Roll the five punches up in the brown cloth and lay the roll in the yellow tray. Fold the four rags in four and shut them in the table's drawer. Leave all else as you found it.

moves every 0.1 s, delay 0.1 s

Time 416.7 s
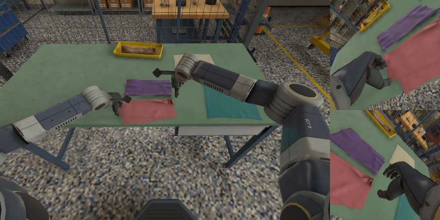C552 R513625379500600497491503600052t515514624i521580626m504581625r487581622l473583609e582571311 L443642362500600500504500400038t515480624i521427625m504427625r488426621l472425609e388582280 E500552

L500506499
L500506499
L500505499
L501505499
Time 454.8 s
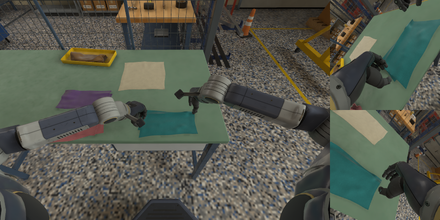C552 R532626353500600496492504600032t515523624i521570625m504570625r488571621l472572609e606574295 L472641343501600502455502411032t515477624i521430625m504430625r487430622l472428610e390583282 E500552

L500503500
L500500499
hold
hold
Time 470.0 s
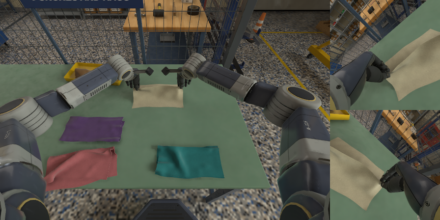C552 R520626391500600504491496599000t514541624i522551626m504548625r488547622l472549609e583572310 L464627389500600504499504400000t515463626i522449626m503449626r487453622l472451609e408577303 E500552

R501479498503500500500e504491500 L501480499503500501500
R502480497503500500500e505489500 L502480498503500500500
R503481495503500500500 L504480496503500500500
R504482493504500501500 L504481494503500500500
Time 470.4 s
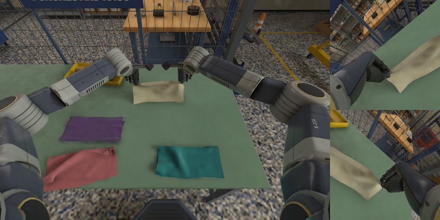C552 R521618391500600509491491599000t514541624i522551626m504548625r488547622l472549609e586568310 L465618389500600509499509400000t515463626i522449626m503449626r487453622l472451609e407574303 E500552

R506483490504500501500 L507483492504501500500
R509487487504501500500 L509486489504501500500
R511490485505501500500 L511489487505501500500e497495499
R511492484504501500500i498491497 L512491485505501500500e498497499
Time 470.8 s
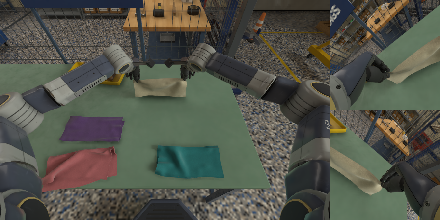C552 R524611387499599515492485598000t514541624i522551626m504548625r488547622l472549609e593567306 L468612385500599515498515401000t515463626i522449626m503449626r487453622l472451609e405572302 E500552

R512493484504501500500 L512493485504501500500
R512494484504501500500 L513494485504501500500
R513495484504501500500 L514495486504501500500
R514496486504501500500e515500488 L515495487504501500500
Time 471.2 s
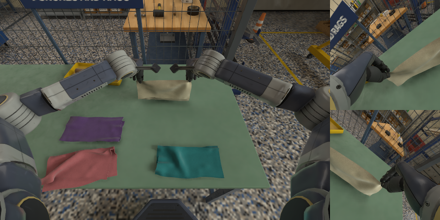C552 R530608380500597523493477597000t513541624i522551626m504548625r488547622l472549609e600568301 L475609379500597522496522403000t515463626i522449626m503449626r487453622l472451609e405573302 E500552

R515497487503501500500 L516496488504501501500
R517497489502500500500 L517498489
R518498490502500500500 L518499491502500500500
R518499492502500500500 L518499493e511500507
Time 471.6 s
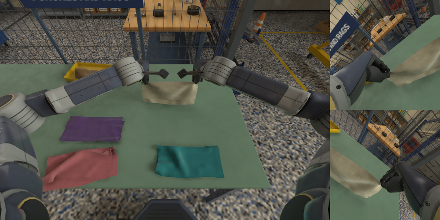C552 R537607375500596527494473596000t513541624i522551626m504548625r488547622l472549609e607568294 L482607375500596527495527404000t515463626i522449626m503449626r487453622l472451609e408574304 E500552

R518500493 L519500493502500500500e512498508
R518501493501500500500 L518500493502500500500
R517500493502500500500 L517500493
R517500494e510500486 L516500494501500500500
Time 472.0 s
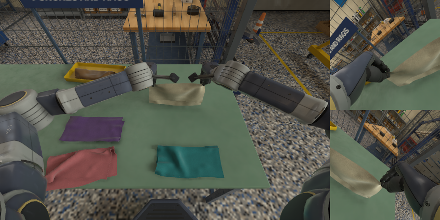C552 R544607373500596529494471596000t513541624i522551626m504548625r488547622l472549609e613570287 L489607373500596529495529404000t515463626i522449626m503449626r487453622l472451609e414574307 E500552

R515500495501500500500e510497487 L514500495502500500500
R513500495502500500500 L513500495
R511500495 L511500495501500500500
R509499496 L509500496501500500500
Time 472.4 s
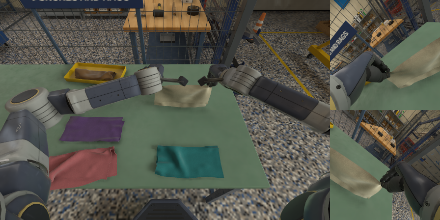C552 R551608371500595531494469595000t513541624i522551626m504548625r488547622l472549609e616570282 L495608371500595531495531405000t515463626i522449626m503449626r487453622l472451609e418574309 E500552

R507499497501500500500 L507500497501500500500
R504499498 L504500498
hold
L499499499
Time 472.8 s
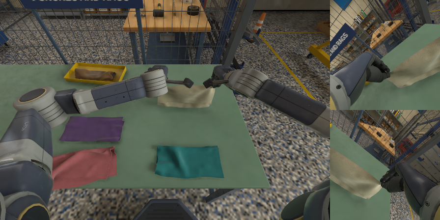C552 R554608371500595532494468595000t513541624i522551626m504548625r488547622l472549609e617570280 L498608370499595532495532405000t515463626i522449626m503449626r487453622l472451609e420575310 E500552

hold
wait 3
L499499499
hold
hold
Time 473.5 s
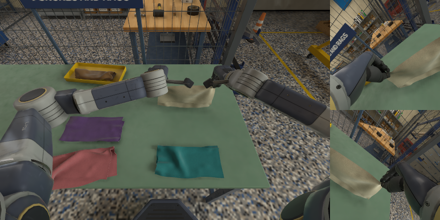C552 R554608371500595532494468595000t513541624i522551626m504548625r488547622l472549609e618570280 L498608370499595532495531405000t515463626i522449626m503449626r487453622l472451609e420575310 E500552

R499502497 L499502497501500500500
R499505495501500500500 L499505495
R500507494 L499507494501500500500
R500508494502500500500 L500508493502500500500e497504498
R499510493 L500510493e498504498
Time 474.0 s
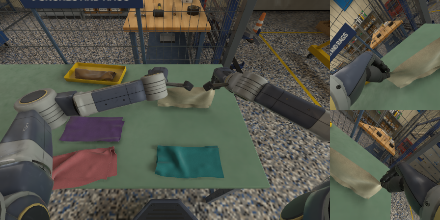C552 R554610369500594533494467594000t513541624i522551626m504548625r488547622l472549609e618574277 L498610369499594533495533406000t515463626i522449626m503449626r487453622l472451609e419577309 E500552

R499511491502500500500 L499511492502500500500e498507497
R499511489 L499511490e498508497
R499511488502500500500 L499512488502500500500e498508497
R499511487 L499511487
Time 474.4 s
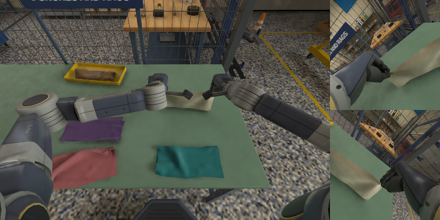C552 R554616365500593536494464593000t513541624i522551626m504548625r488547622l472549609e618579273 L498616365499593536495536407000t515463626i522449626m503449626r487453622l472451609e419579308 E500552

R499511486501500500500 L500511486501500500500
R500510486502500500500 L499511486502500500500
R499511486e500511487 L499511486
R499511486502500500500e500509488 L499510486502500500500
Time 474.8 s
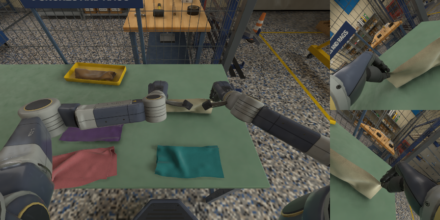C552 R554621359499592538494462592000t513541624i522551626m504548625r488547622l472549609e619585267 L498621359499592538495538408000t515463626i522449626m503449626r487453622l472451609e418583306 E500552

R500510486e500511486 L499511486
R499510486502500500500e499513485 L499511486502500500500
R499510486502500499500 L499510486
R500511486502500499500 L499511486502500500500
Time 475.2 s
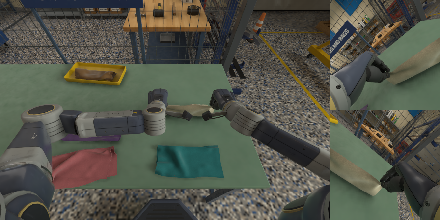C552 R554626354500591541494459591000t513541624i522551626m504549625r488547622l472549609e618590260 L498626354500591541495541409000t515463626i522449626m503449626r487453622l472451609e418587304 E500552

R500511486502500500500 L499511487502500500500
R500511486 L500511486502500500500e501506497
R500511486502500500500 L499511486502500500500e501505497
R500510486 L499511486502500500500e501506497
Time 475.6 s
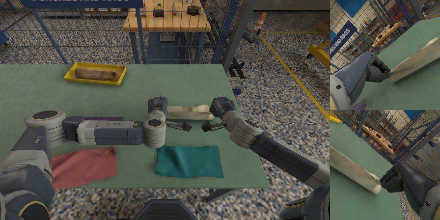C552 R554630349500590543494457590000t513541624i522551626m504549625r488547622l472549609e617595252 L498630349500590543495543410000t515463626i522449626m503449626r487453622l472451609e418590303 E500552

R500510486502500500500 L499510486502500500500
R500510486502500500500 L499509486502500500500
R499510485502500500500 L499510485502500500500
R499510485503500500500 L499510485503500500500
